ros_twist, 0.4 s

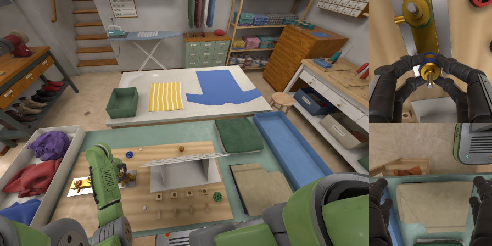R 105 -497 185, 0 0 -100, 0 100 0, 126, tips 18 -74 147, 18 74 147, -18 74 147, -18 -74 147. L 411 320 88, 0 -1 -100, 99 -17 0, 13, tips 19 14 146, 18 -16 146, -18 -12 145, -18 11 146. Base. Camera 108 -10 853, 65 -6 -76, -10 -99 0

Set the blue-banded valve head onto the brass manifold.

right_twist: {linear: {x: -0.001, y: 0.000, z: 0.000}, angular: {x: 0.00, y: 0.00, z: 0.00}}
right_gripper: {position: 0.126}
right_thumb: {thumb_x: 0.000, thumb_y: 0.000, thumb_z: 0.000}
right_index: {index_x: 0.000, index_y: 0.000, index_z: 0.000}
right_middle: {middle_x: 0.000, middle_y: 0.000, middle_z: 0.000}
right_ring: {ring_x: 0.000, ring_y: 0.000, ring_z: 0.000}
left_twist: {linear: {x: -0.001, y: 0.001, z: 0.000}, angular: {x: 0.00, y: 0.00, z: -2.06}}
left_gripper: {position: 0.001}
left_thumb: {thumb_x: 0.000, thumb_y: 0.000, thumb_z: 0.000}
left_index: {index_x: 0.000, index_y: 0.000, index_z: 0.000}
left_middle: {middle_x: 0.000, middle_y: 0.000, middle_z: 0.000}
left_ring: {ring_x: 0.000, ring_y: 0.000, ring_z: 0.000}
cmd_vel: {linear: {x: 0.000, y: 0.000}, angular: {z: 0.000}}
